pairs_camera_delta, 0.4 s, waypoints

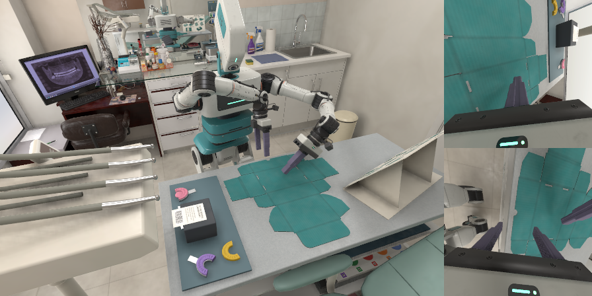R 197 12 1141, 11 93 35, 26 31 -91, 85. L 277 98 1025, -61 74 29, -74 -40 -54, 0. Base. Camera 742, -4 -82 -58

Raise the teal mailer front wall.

R: position x=+0 y=+0 z=+0 | L: position x=+2 y=+42 z=+30 rotation rx=+0.1 ry=+0.0 rz=+0.0 grip=+1 | base forward=+0 left=+0 turn_left=+0.0
